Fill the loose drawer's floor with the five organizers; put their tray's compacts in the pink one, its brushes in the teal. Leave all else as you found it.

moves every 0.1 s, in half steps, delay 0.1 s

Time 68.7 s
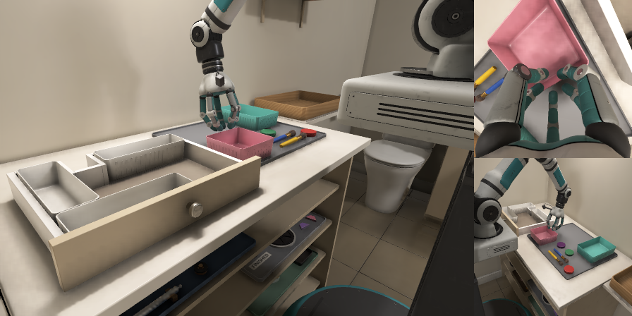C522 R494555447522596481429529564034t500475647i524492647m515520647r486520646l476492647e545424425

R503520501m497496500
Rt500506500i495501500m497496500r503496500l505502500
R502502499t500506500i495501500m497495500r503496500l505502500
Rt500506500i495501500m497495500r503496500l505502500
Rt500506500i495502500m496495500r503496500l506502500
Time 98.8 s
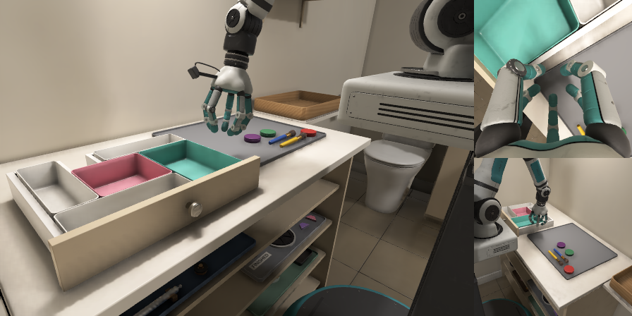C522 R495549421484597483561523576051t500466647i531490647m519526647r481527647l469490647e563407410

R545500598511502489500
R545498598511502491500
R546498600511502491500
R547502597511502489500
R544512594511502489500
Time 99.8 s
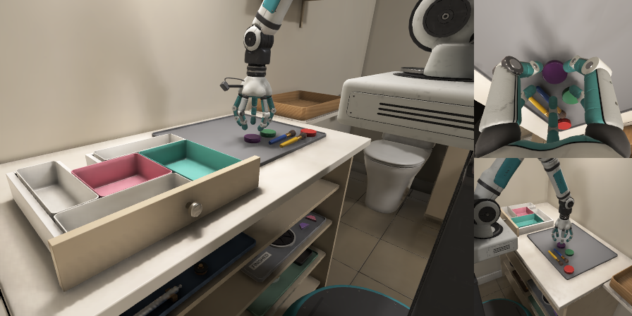C522 R517560469499600499565501576064t500460647i539487647m523532647r477533647l461487647e563413430

R503516501
hold
hold
R503506501
R503516501
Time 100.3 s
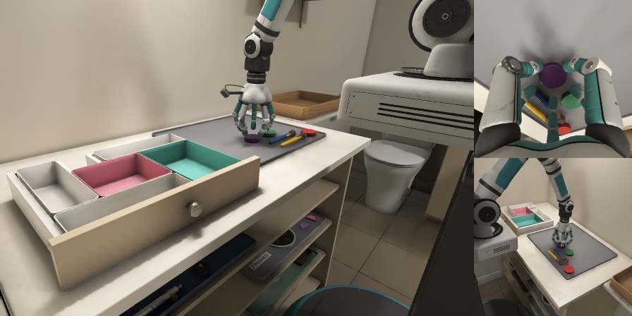C522 R517564470500600500565500576064t500460647i539487647m523532647r477533647l461487647e560416432

R503522501
R502522499t500503500i498501500m499498500r501498500l502501500
R502520499t500506500i495502500m497495500r503495500l505502500
R502516499t500506500i492503500l505502500
R503508501500500500500t500506500i495502500m497495500r503495500l505502500
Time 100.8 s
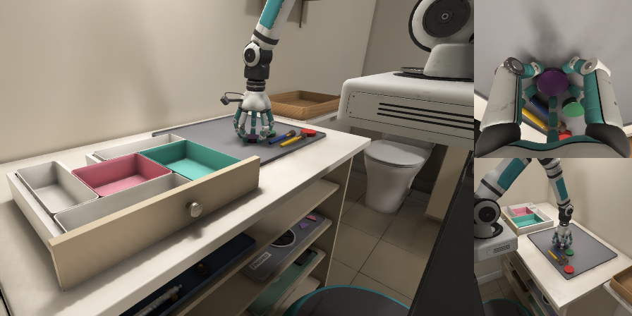C522 R517569470500600500565500576060t500462647i537488647m522531647r477531647l463488647e557420435

R503504501t500501500i495502500m499499500r503495500l501500500
Rt500503499i497501499m498497499r502498499l504501499
Rt500507497i491503497m494492497r505493497l510503497
R502506499t500512495i485505494m491487494r509489494l515505494
Rt500513495i483506493m490486493r510487493l517506493
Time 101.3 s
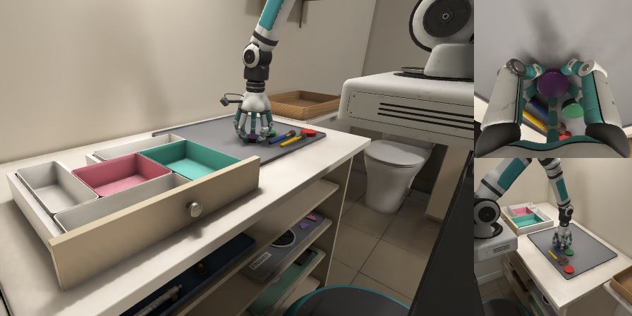C522 R517570470500600500565500576053t500466647i533489647m520528647r479528647l465489647e557420435

R504504498i484505494l516505494
Rr510488494l514504495
R504502498t500511496
R504492498
R504478498
R504454498
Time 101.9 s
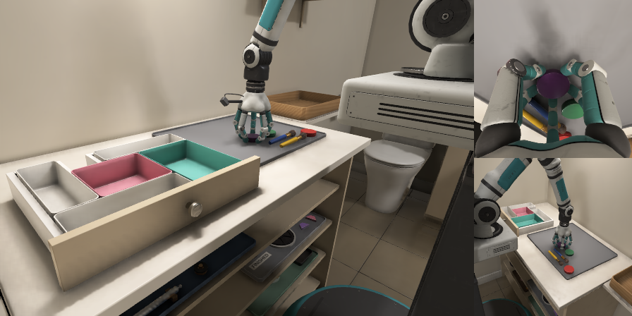C522 R517570470500600500565500576051t500467646i532490646m520528646r480527646l467490646e557420435

R501434497
R495424489
R489428479
R476446464m492486494
R470466454
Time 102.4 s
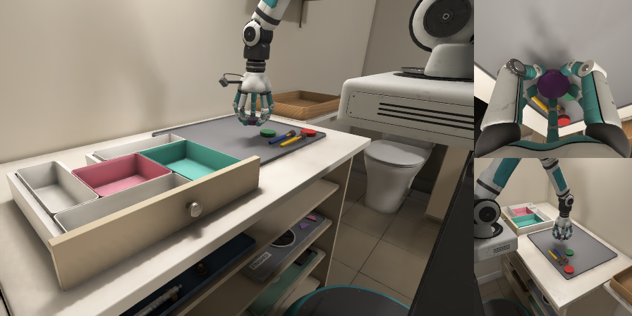C522 R515554468500600500565500576051t500467646i532490647m520528646r480527646l467490646e564411427

R475482461497502499500
R483492475
R494498490
hold
hold
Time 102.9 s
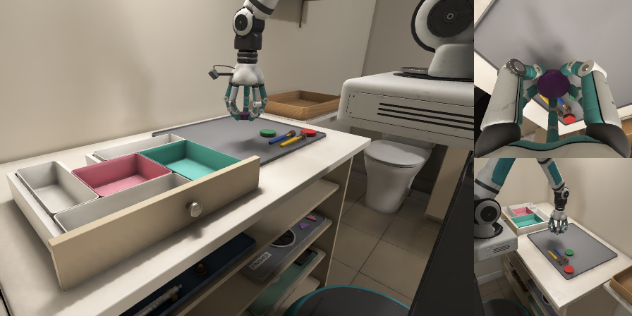C522 R509549459501600499565500576051t500467646i532489647m520527646r480527646l468490646e564409422

hold
R502498499
hold
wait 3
R495498489i484506493m492486494r510489495
R486498476
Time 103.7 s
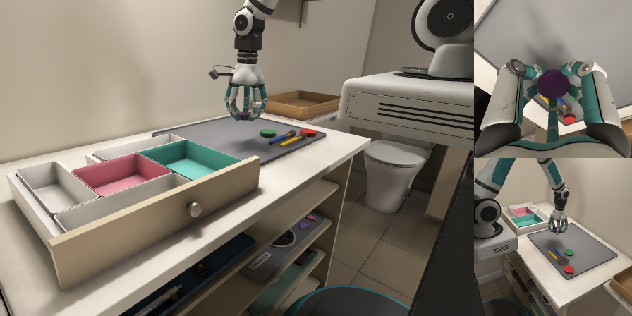C522 R509549459500600499565500576051t500467646i532490647m520527646r480527646l468490646e564409422

R471498456
R457500438
R449500424
R444498417501500502500
R441498416
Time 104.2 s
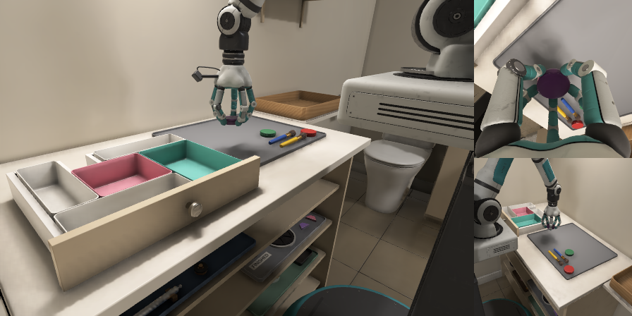C522 R498549443501600500565500576051t500467646i532490647m520527646r480528646l468490646e560410416

R441498414
R442498414
R443498415
R443498415
R441496416
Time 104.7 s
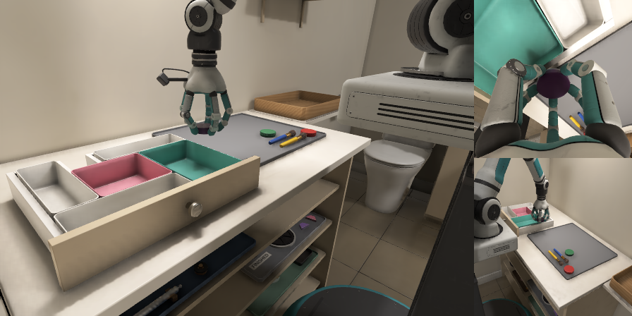C522 R481549419500600500566500576051t500467646i532490647m520527646r480528646l468490646e552413406

R441498414
R441498414
R443498415
R443496415
R443498415501502502500
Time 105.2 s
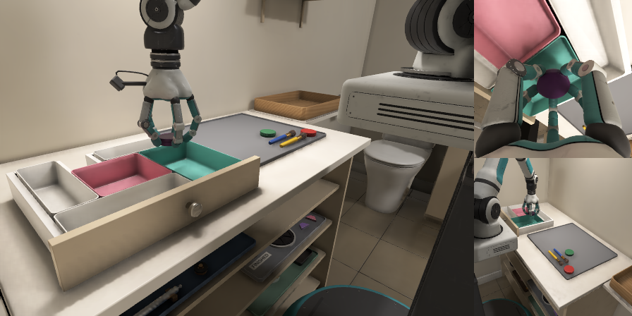C522 R464549396500600500565499576051t500467646i532490647m520527646r480528646l468490646e543419396

R443498415
R446504423
R456510436498500501500i484507493l513502496
R472516460
R487518479
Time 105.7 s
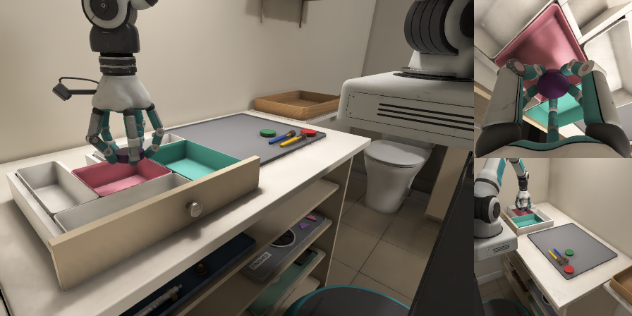C522 R450551375500600501566499575051t500467646i532490647m520527646r480528646l468489646e534429387

R499510492
R501502497
hold
R503498501
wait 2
R504496500
hold
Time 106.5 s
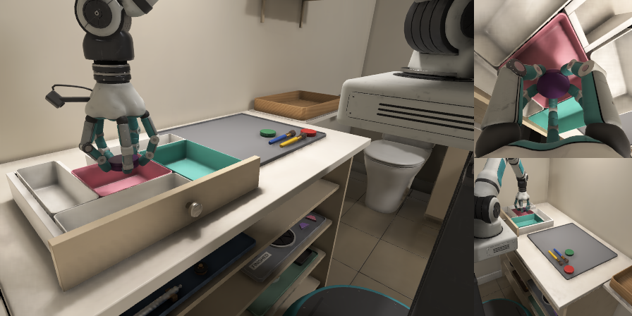C522 R448554373500600500566500575051t500467646i532490647m520527646r480528646l468489646e532432385

R503496501
hold
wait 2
R502508499i483506493m492485494r509489496l513504495
R502520499500502500500
R504534498
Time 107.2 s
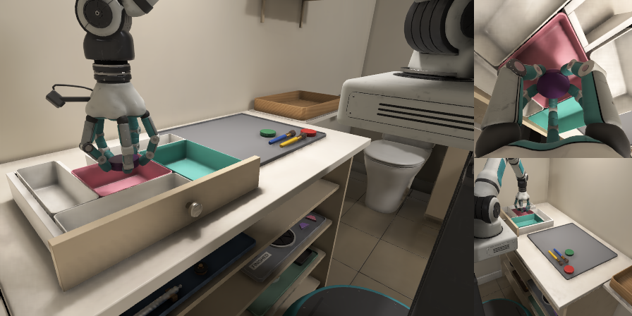C522 R448554374500600500566500575051t500467646i532490647m520527646r480528646l468489646e531432385

R504544498
R502546499
R503544501
R503532501
R503518501
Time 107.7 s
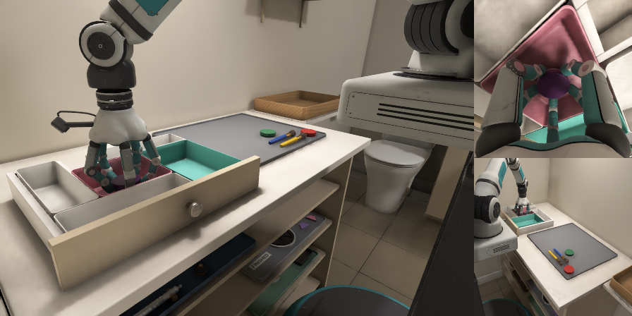C522 R448566373500600500567500574051t500467646i532490647m520527646r480528646l467490646e527439384

hold
R504500500
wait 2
Rt500506498i491503497m496492497r505494498l507501498
Rt500501500i499500500m500499500r500499500l501500500
Rt500499500i501500500m500501500r500501500l499500500
Rr500501500
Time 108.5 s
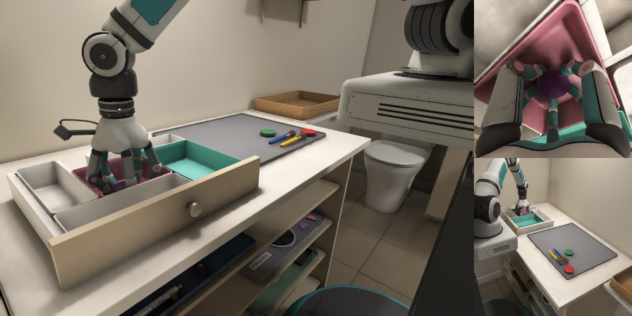C522 R448569373500600500567500574053t500466647i533489647m521528647r480528647l467490647e526440384

Rt500499500i501500500m501500500r500501500l499500500
Rt500499500m501500500r499501500
Rt500498500i502499500m502502500r498502500l498499500
Rl497499500
Ri502499500
Rl497499500
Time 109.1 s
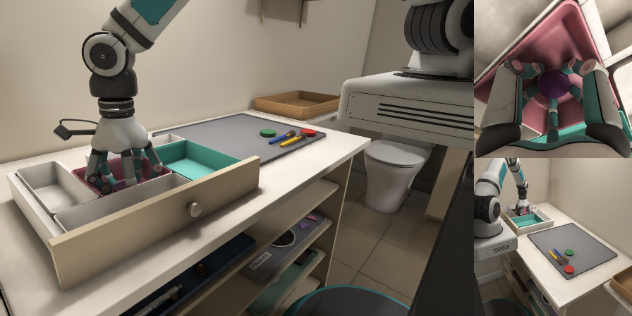C522 R448569373500600500567500574059t500463647i534489647m523530647r478531647l466489646e526440384

Ri503500500l496499500
Rm501501500
hold
Rm500500499l496499500
Rm499499500
Ri504500500
Rl495500500
R502494499
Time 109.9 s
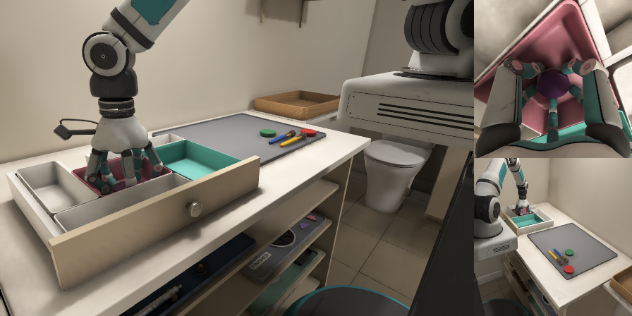C522 R448569373500600500567500574059t500463647i534489646m523530647r478531647l465488646e526440384

R502480499
R502458499l496500500
R504434500l499500500
R510422509t500499500i499500500l503500500
R522424526i498500500
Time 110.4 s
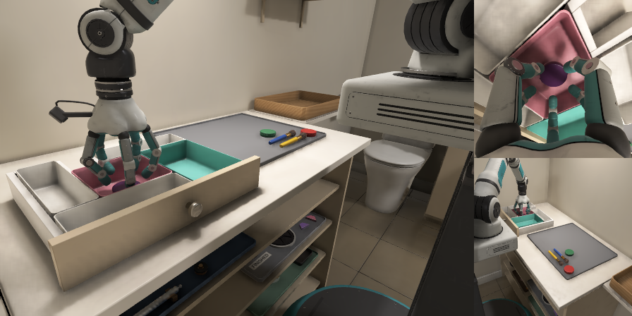C522 R449558373500600500567500574059t500463647i538489647m522530647r478531647l461488646e529435385

R538444549500502500500t500497500i500499500m501502500r499502500l500499500
R553474571500504500500i501499500
R563494584500504500500m501502500
R567500587500504500500
R567498587500504500500
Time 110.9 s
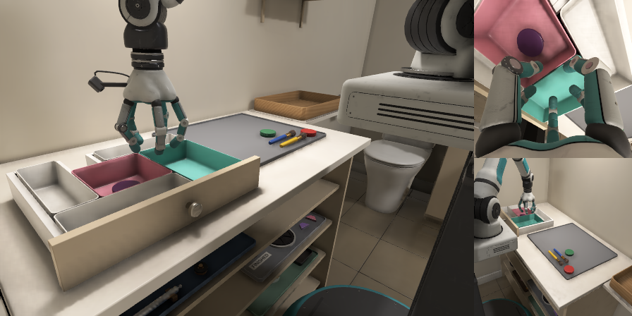C522 R461549391499600500569501573064t500460647i538488647m523532647r477533647l461487646e540422392

R567498587501504497500
R567498587501504497500
R566498585500504500500
R566498585500504500500
R567498587502504499500
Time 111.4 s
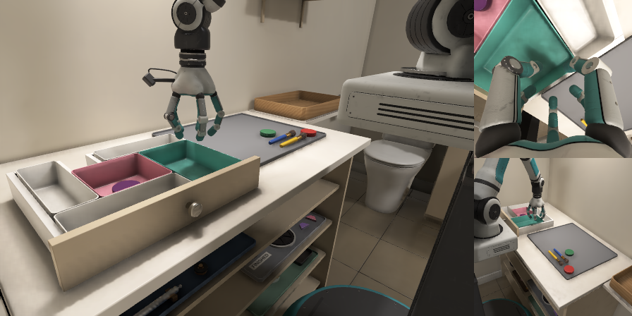C522 R477549412500600499571501570064t500460647i538488647m524532647r477533647l461487646e549414403

R565498588502504499500
R566498585502504499500
R566498585502504499500
R567498587500504500500
R567498587500504500500
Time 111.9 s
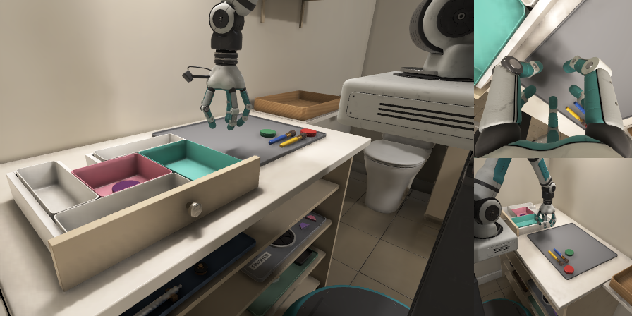C522 R497549439500600500574500567064t500460647i538488647m524532647r477533647l461487646e558410412

R567498587502504499500
R564498586502504499500
R566498585502504499500
R567498587502504499500
R567498587502504499500
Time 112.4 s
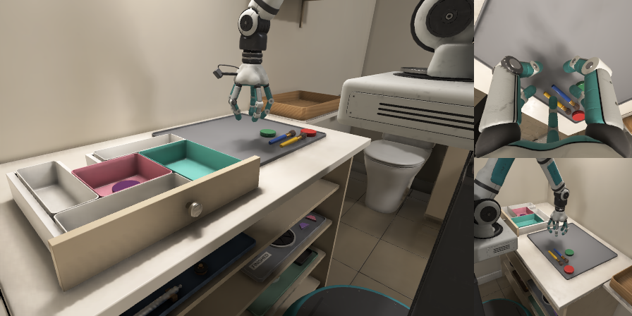C522 R514549463500600500577500564064t500460647i538488647m524532647r477533647l461487646e566408422

R563506584500504500500
R562518580500504500500
R553534569502504499500
R538554549
R522558528
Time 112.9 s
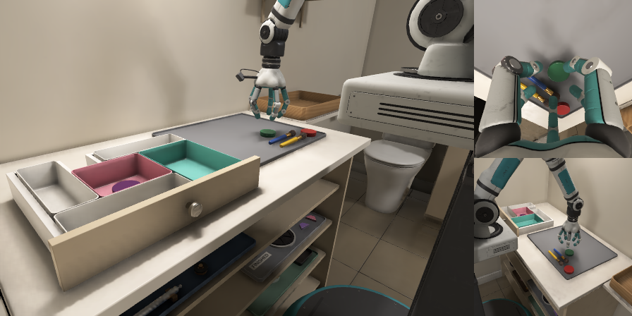C522 R530555484499600500579501561064t500460647i538488647m524532647r477533647l461487646e570411433

R512544512
R506524504
hold
hold
hold
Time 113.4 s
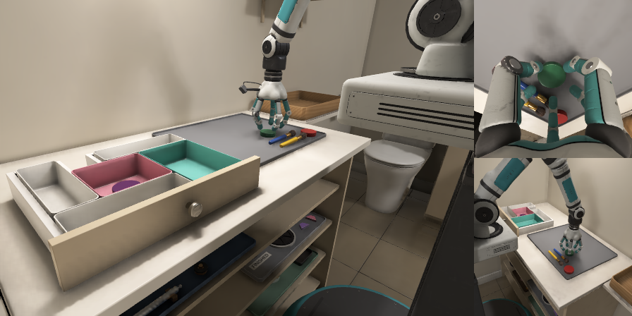C522 R532564487500600500579500561064t500460647i538488647m524532647r477533647l461487646e568417441

hold
hold
R501500497
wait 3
R502506499
R502516499499502498500
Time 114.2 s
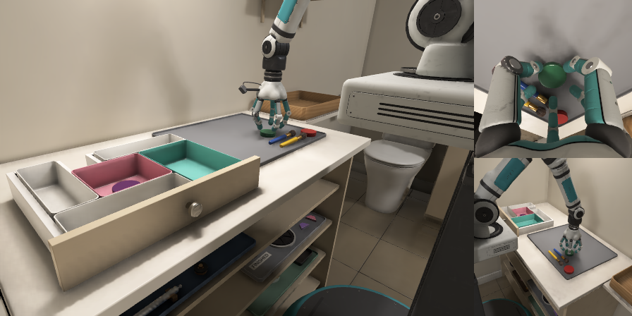C522 R532564486500600500579500561064t500460647i538488647m524532647r477533647l461487646e567417440

R500522500
R500524500t500502500i498500500m499498500r501498500l501500500
R502520499t500505500i495501500m497496500r503496500l504501500
R502516499t500505500i492503500m497496500r503496500l508503500
R502510499t500505500i495502500m497496500r503496500l509503500
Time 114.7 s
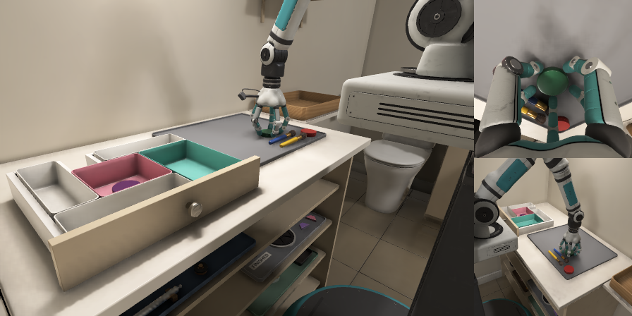C522 R532569486501600500579499561061t500462647i537488647m523531647r478531647l462487646e565420443

Rt500505500i495502500m497496500r503496500l504502500
R504504498t500503500i499500500m500499500r500499500l501500500
Rt500504498i493502497m496494497r503494497l506502497
Rt500508496i487504495m492489495r507490495l512504495
Rt500511495i484505493m490486493r509486493l516505493
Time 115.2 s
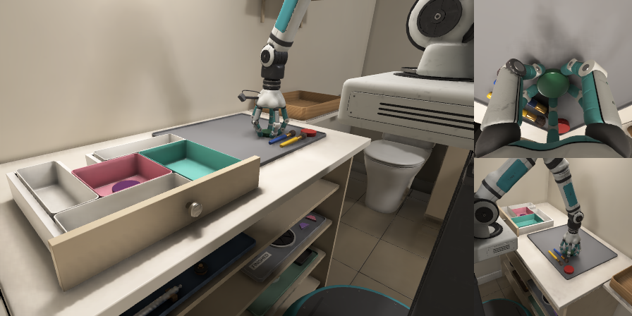C522 R531570486500600500579500561053t500466647i532489646m520528646r480528646l467489646e564421444

R504504498500500500500i485505494m491488494r509488494l515505494
Rr509488495
hold
R504500498
R504492498
R504478498
R502452499
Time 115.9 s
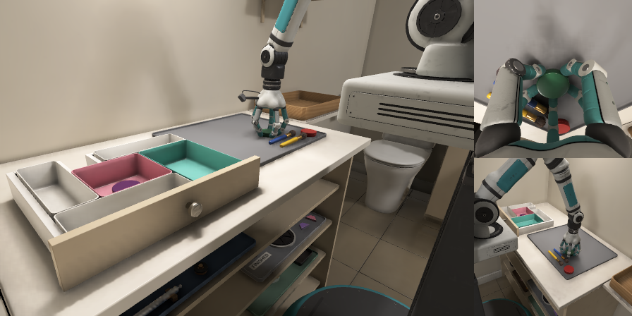C522 R532570486500600500579500561051t500466646i532489646m520527646r480527646l468490646e565421444

R501434497
R494424490
R486428478
R476444462
R468464455
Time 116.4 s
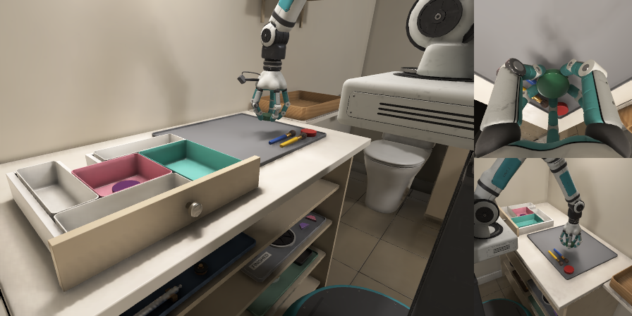C522 R530554484500600500579500561051t500466646i532489646m520527646r480527646l468490646e571412434

R473484461
R483494475
R494498490
hold
hold
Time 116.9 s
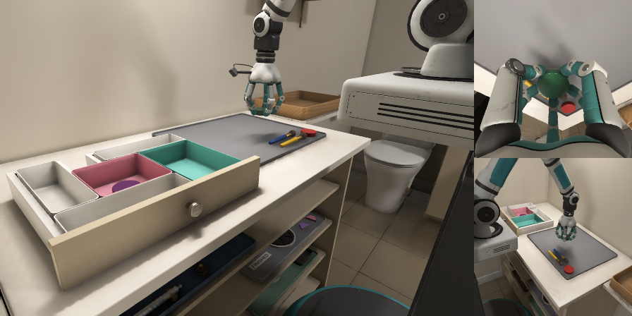C522 R524549476500600500579499561051t500466646i532489646m520527646r480527646l468490646e570409428

R502498499
R501498497
R494498490
R486498478
R472498458
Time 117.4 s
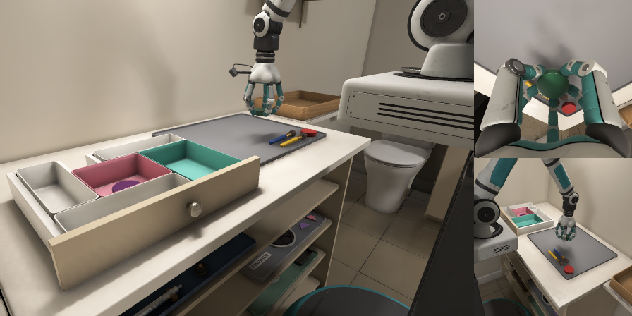C522 R523549475500600500579500561051t500466646i532489646m520527646r480527646l468490646e570409428

R458498440
R448498426
R442500418
R441500416498498501500
R441498416
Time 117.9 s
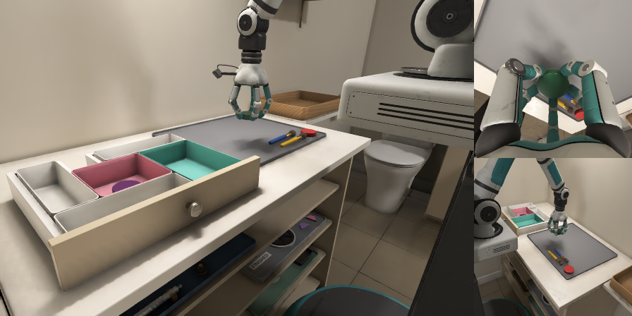C522 R511549458501600500579499561051t500466646i532489646m520527646r480527646l468490646e565408420

R441498416
R439498417
R439498417
R441498416
R441498416
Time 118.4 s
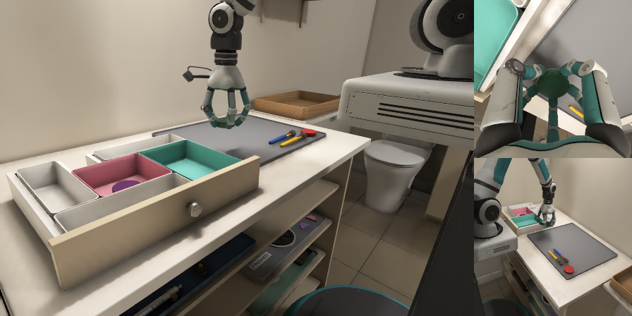C522 R493549434501600500579499561051t500466646i532489646m520527646r480527646l468490646e557410411

R439496417
R442498418
R442498418
R441498416
R439498417
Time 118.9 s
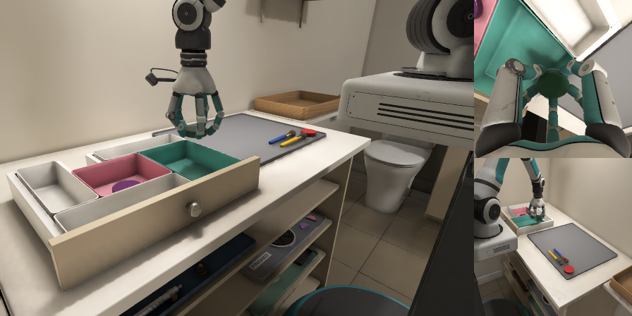C522 R476549411501600500579499561051t500467646i532489646m520527646r480527646l468490646e548415402

R439498417m491489495r508487495l515504495
R441496416
R441496416
R442498418
R448506426
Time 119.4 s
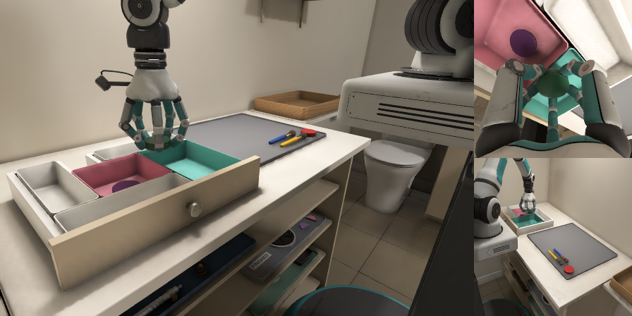C522 R459549388501600500579499561051t500466646i532490646m519527646r480527646l468489646e539423392

R457512438
R472516460
R487518479
R497512493
hold
